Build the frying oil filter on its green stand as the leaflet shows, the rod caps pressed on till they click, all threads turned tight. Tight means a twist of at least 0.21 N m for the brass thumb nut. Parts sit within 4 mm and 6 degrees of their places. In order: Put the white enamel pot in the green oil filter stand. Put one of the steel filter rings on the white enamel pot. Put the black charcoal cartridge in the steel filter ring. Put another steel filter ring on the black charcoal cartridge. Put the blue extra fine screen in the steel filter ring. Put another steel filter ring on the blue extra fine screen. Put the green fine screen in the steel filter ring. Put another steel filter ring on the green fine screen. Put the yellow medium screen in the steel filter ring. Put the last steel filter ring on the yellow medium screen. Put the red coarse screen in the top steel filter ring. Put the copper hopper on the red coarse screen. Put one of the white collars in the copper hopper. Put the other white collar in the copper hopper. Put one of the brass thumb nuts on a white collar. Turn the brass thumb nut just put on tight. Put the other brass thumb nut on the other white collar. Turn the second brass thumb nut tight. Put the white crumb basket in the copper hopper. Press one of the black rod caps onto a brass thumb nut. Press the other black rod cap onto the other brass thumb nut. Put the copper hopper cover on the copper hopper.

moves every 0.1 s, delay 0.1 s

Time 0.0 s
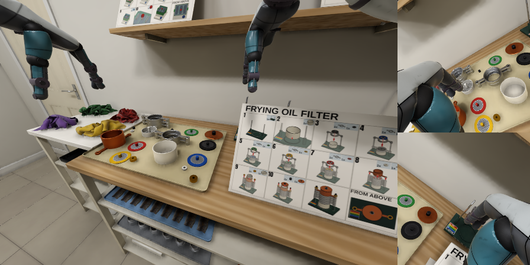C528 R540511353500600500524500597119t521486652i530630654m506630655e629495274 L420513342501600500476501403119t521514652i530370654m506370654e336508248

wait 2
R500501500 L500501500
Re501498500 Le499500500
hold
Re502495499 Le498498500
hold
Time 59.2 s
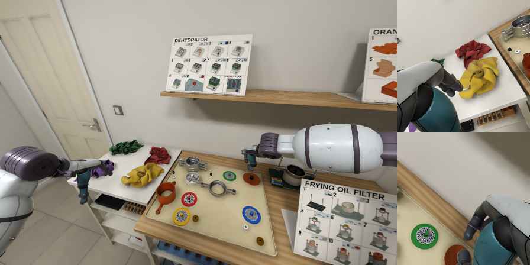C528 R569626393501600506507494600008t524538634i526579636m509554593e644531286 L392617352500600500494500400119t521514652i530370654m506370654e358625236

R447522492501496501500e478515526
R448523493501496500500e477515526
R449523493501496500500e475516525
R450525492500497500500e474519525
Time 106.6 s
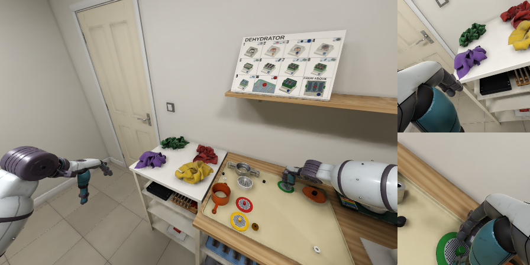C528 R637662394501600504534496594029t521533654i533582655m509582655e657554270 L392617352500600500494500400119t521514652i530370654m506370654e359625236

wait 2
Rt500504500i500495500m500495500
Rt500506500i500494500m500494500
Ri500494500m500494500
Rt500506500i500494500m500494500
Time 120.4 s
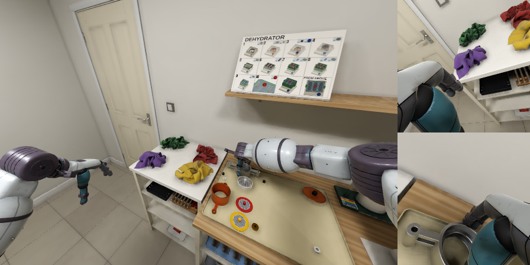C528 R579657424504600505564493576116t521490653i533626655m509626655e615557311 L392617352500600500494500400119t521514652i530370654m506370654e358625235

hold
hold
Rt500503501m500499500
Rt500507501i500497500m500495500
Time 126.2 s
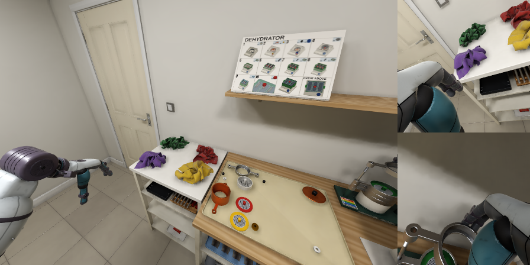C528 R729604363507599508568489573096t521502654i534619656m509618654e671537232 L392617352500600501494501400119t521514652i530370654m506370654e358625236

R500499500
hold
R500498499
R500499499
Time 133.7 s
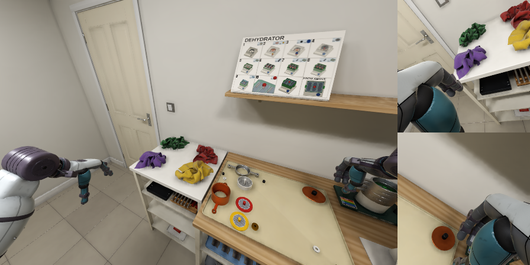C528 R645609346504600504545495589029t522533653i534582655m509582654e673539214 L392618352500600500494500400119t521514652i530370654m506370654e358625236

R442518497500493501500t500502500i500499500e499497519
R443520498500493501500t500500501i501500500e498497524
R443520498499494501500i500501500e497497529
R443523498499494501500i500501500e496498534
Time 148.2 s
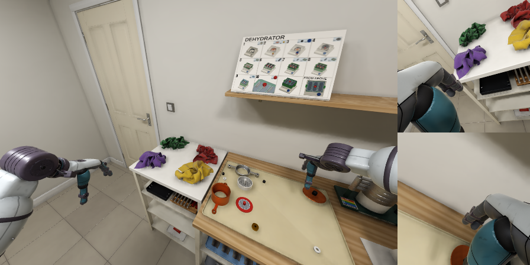C528 R639630382503600505556494583116t521490653i534626655m509626655e663539258 L392617352500600500494500400119t521514652i530370654m506370654e358625236

R452509534500502499500e475503549
R453510534500503499500e473505549
R453509534501503500500e471505547
R453509534501503500500e468506546
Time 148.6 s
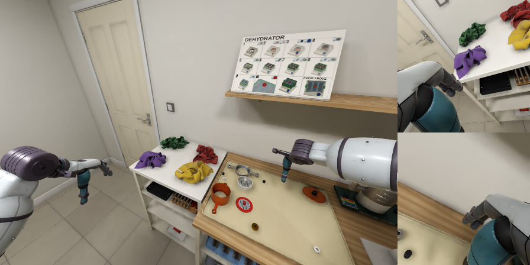C528 R622633393504600505558494581116t521490653i534626655m509626655e655540273 L392617352500600500494500400119t521514652i530370654m506370654e358625236

R453509534501504499500e465507545
R453509534501504499500e462509545
R453513533500504500500e461511542
R454511534e459512540
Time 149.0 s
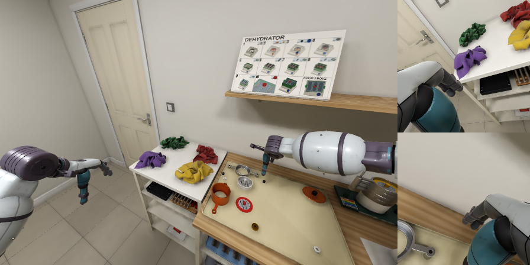C528 R604637407504600505563493578116t521490653i534626655m509626655e641543291 L392617352500600500494500400119t521514652i530370654m506370654e358625236

R455511533501501500500e459512536
R457513530e460513532
R465514524
R476512517
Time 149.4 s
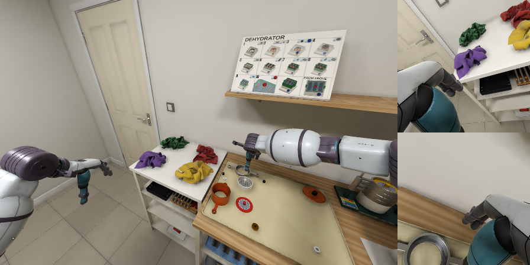C528 R583643421504600505565494576116t521490653i534626655m509626655e621550308 L392617352500600500494500400119t521514652i530370654m506370654e358625236

R489507509
hold
hold
hold
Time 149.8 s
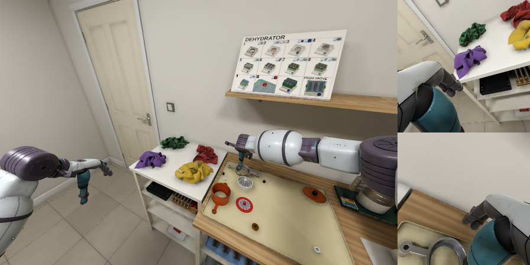C528 R579645425504600505564493576116t521490653i534626655m509626655e617551310 L392617352500600500494500400119t521514652i530370654m506370654e358625235

hold
R499510500
R500520501
R500530501e493515504
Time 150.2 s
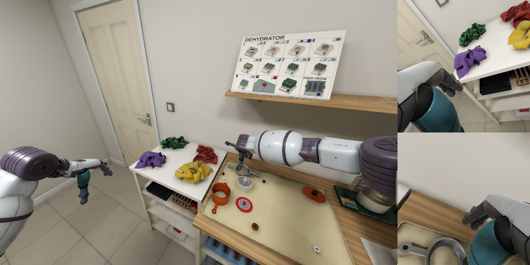C528 R579647425504600505564493576116t521490653i534626655m509626655e617554311 L392617352500600501494501400119t521514652i530370654m506370654e359625236

R501531501e492515504
R500525500
R500519500
R500514500
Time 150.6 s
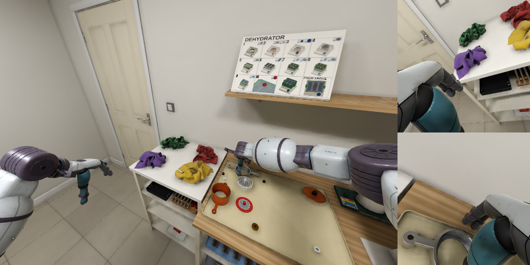C528 R579658425504600505564493576116t521490653i534626655m509626655e615558311 L392617352500600500494500400119t521514652i530370654m506370654e358625235

R500512500
R500508500
hold
hold
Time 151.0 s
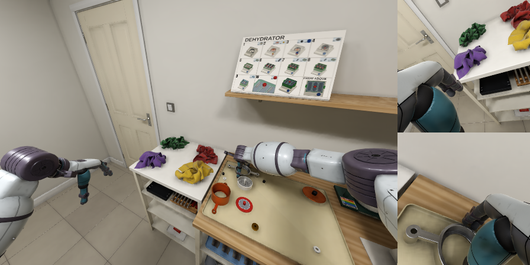C528 R579663425504600505564493576116t521490653i534626655m509626655e614562312 L392617352500600500494500400119t521514652i530370654m506370654e358625236

hold
hold
Rt500503500i500498499m500497500
Rt500505500i500497499m500495500
Ri500497499
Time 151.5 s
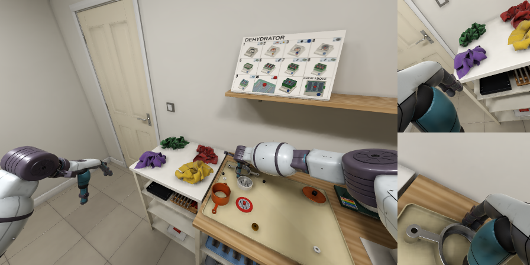C528 R579663425504600506564493576113t521491653i534623655m509626654e614562312 L392617352500600500494500400119t521514652i530370654m506370654e359625236

Ri500495500m500495500
Ri500493500m500495500
Ri500497500m500495500
Rt500495499i500501500m500495500
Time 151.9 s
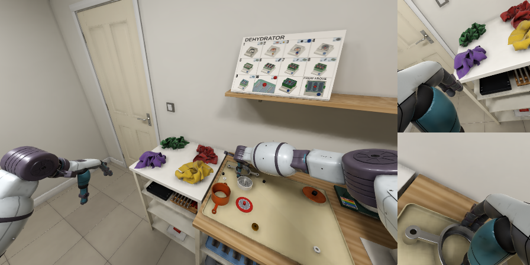C528 R579663425504600505564493576101t522496654i534617654m509618654e614562312 L392617352500600500494500400119t521514652i530370654m506370654e358625236

Rm500495500
Ri500501500m500499500
Rt500512502i499493501m500497500
Rt500523503i499487501m500492500
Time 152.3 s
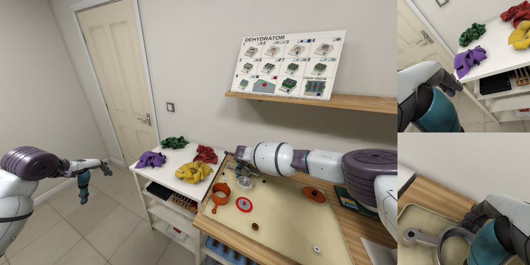C528 R579663425504600505564493576106t521490653i534619654m509615654e614562312 L392617352500600500494500400119t521514652i530370654m506370654e358625236

Rt501530502i499485501m500488499
Rt501525502m500487499
Rt501524501i499487501m499486499
hold
Rt500524501
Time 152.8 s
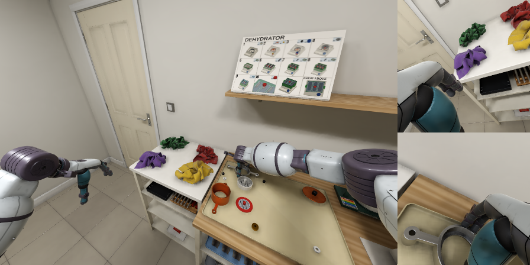C528 R579663425504600506564493576096t522498654i533614655m509614654e614562312 L392617352500600500494500400119t521514652i530370654m506370654e358625236

Rm500487499
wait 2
R502488499
R505475497e510483497
R516462493e520473490
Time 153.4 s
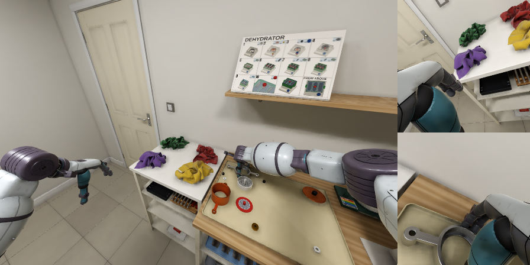C528 R579662425504600505564493576096t521498654i533614655m509614654e614561311 L392617352500600500494500400119t521514652i530370654m506370654e358625235

R526459487e527472484
R536458483e534473477
R540459481e535474474
R542464479499501500500e535477472
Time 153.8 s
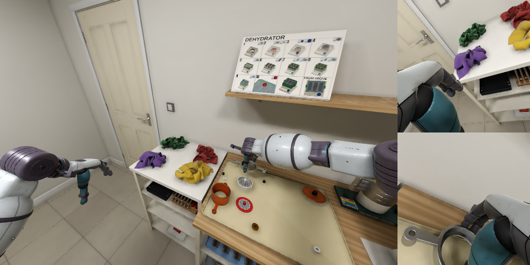C528 R588646421505600506564492576096t521498654i533614655m509614654e625550305 L392617352500600501494501400119t521514652i530370654m506370654e359625236

R543464479500501499500e533478470
R544466479500501499500e532480468
R545465479500501500500e530481467
R545468478e529483466
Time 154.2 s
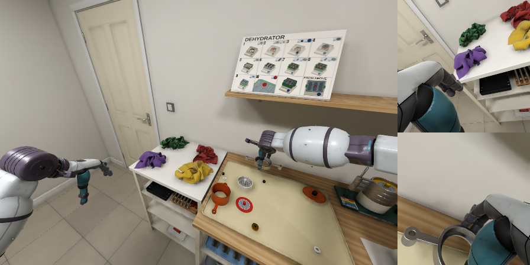C528 R605631412505600507565491575096t521498654i533614655m509614654e638541293 L392617352500600501494501400119t521514652i530370654m506370654e358625235

R545470478e527485465
R546470478500501500500e526487464
R547471478e524488463
R548474476e523491463
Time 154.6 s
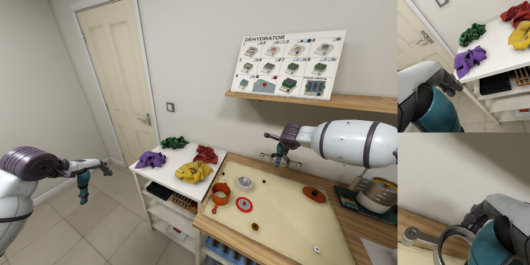C528 R624619404505600507566491575096t521498654i533614655m509614654e650535279 L392617352500600501494501400119t521514652i530370654m506370654e358625235

R549474476500501499500e521492463
R549477476e519494463
R549479476e518496463
R550480476500501500500e517498463
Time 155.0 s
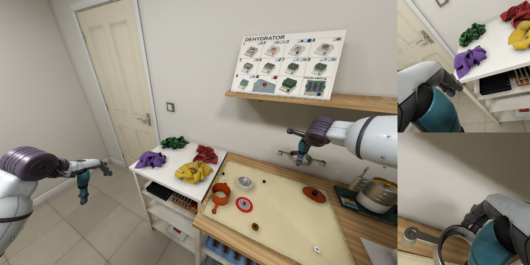C528 R646608393506600507567491574096t521498654i533614655m509614654e661532260 L392617352500600501494501400119t521514652i530370654m506370654e358625236

R551485475e515500464
R552486475e514502464
R553486475500501500500e512501465
R552493474e511506467
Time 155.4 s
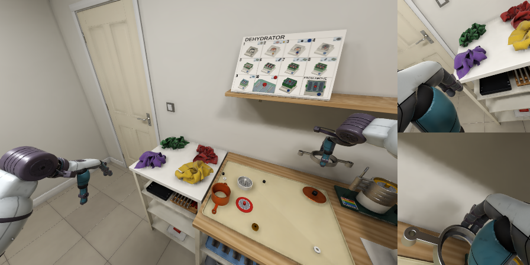C528 R663602385506600507567491574096t521498654i533614655m509614654e665532249 L392617352500600501494501400119t521514652i530370654m506370654e358625235

R553492474500501499500e509504469
R553494474501501499500e508505470
R553498474e507506472
R553500474e506507474
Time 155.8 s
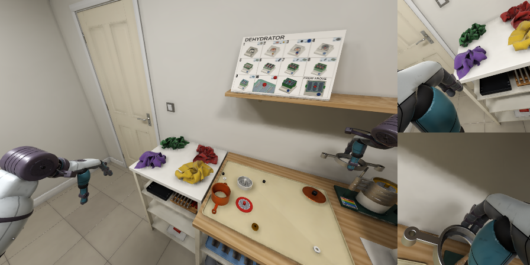C528 R685599375507600507568490573096t521498654i533614655m509614654e669534237 L392617352500600501494501400119t521514652i530370654m506370654e358625236

R553499474
R553499474501501500500
R552500475
R548500478500501499500
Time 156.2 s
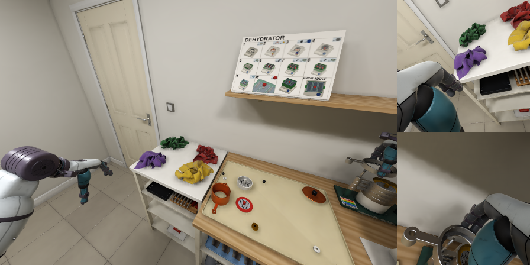C528 R709600363506599508568490572096t521498654i533614655m509614654e672538225 L392618352500600500494500400119t521514652i530370654m506370654e359625236

R542500484e501501494
R534505496500501499500e499499504
R527507507e498499516
R519510516e497500524
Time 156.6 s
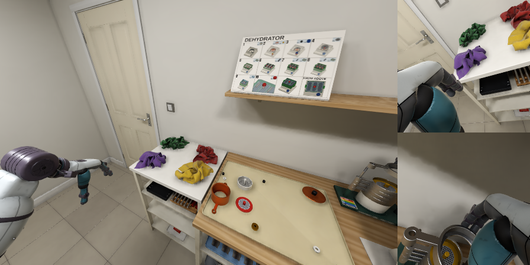C528 R725601359507599508569490572096t521498654i533614655m509614654e672538227 L392617352500600501494501400119t521514652i530370654m506370654e358625236

R513509519
R506507513
R502501505
hold
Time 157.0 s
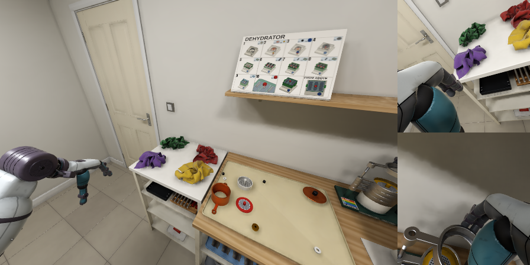C528 R730604363507600507569490572096t521498654i533614655m509614654e670538232 L392617351500600500494500400119t521514652i530370654m506370654e358625235

hold
hold
hold
hold
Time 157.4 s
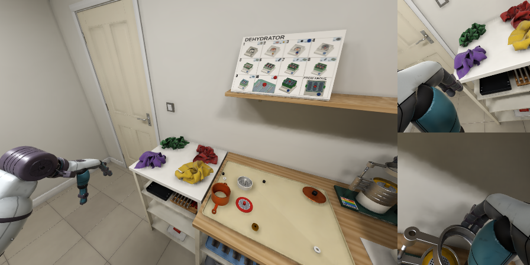C528 R730603364507599508569489571096t521498654i533614655m509614654e671538233 L392617351500600501494501400119t521514652i530370654m506370654e358625235

hold
R500500500500499501500
R500501500500499502500
R500502501
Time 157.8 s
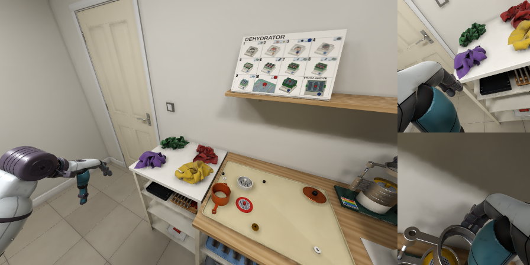C528 R730604364507599508569490572096t521498654i533614655m509614654e671538233 L392617351500600500494500400119t521514652i530370654m506370654e358625235

hold
hold
Rt499525501
hold
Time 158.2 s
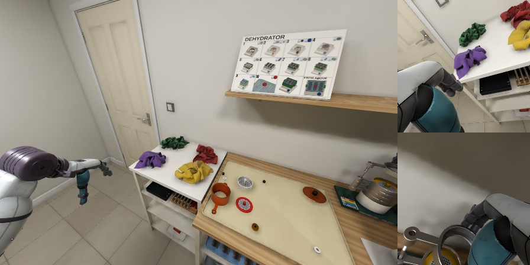C528 R730604364506600508569491572096t521498654i533614655m509614654e670538233 L392617351500600500494500400119t521514652i530370654m506370654e358625235

hold
R499503499
R499506499499499500500
R500507500498499501500
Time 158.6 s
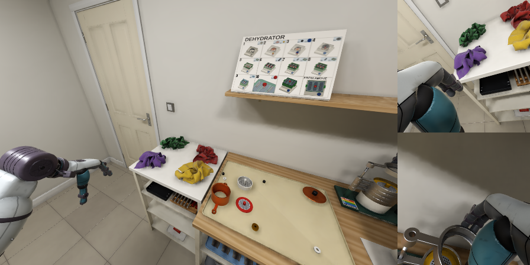C528 R730605364506600508569491572096t520498654i533614655m509614654e671539233 L392617351500600500494500400119t521514652i530370654m506370654e358625235

R501506501t502525501
hold
R500502500
hold
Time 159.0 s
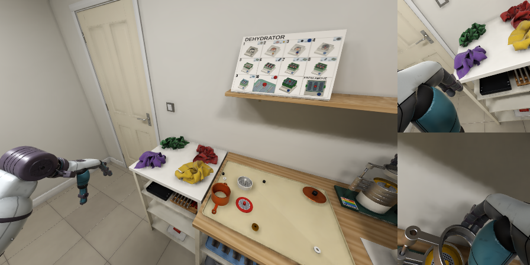C528 R730607364504600506568492573096t520498654i533614655m509614654e670539234 L392617351500600500494500400119t521514652i530370654m506370654e358625235

hold
R500497500
R500494500500500499500
R499491500501500499500
R499492499
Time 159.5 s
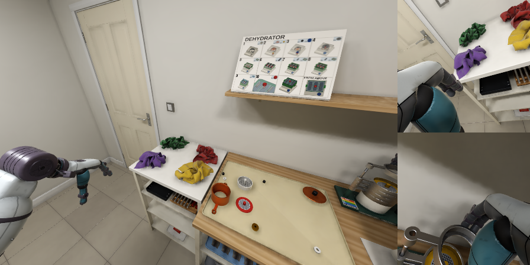C528 R730605364505600507568492573096t520498654i533614655m509614654e670539233 L392617351500600500494500400119t521514652i530370654m506370654e358625235

R500495499501500499500
R500498500
hold
hold
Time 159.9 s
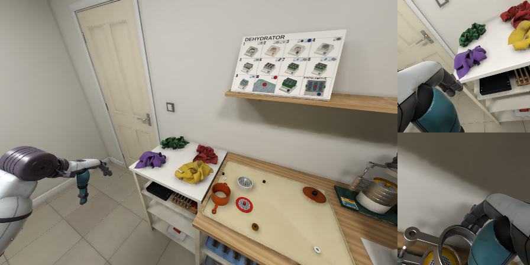C528 R730604364506600508568490573096t520498654i533614655m509614654e671539233 L392617351500600500494500400119t521514652i530370654m506370654e358625235

hold
R499500500500502499500
R498500500500503497500
hold
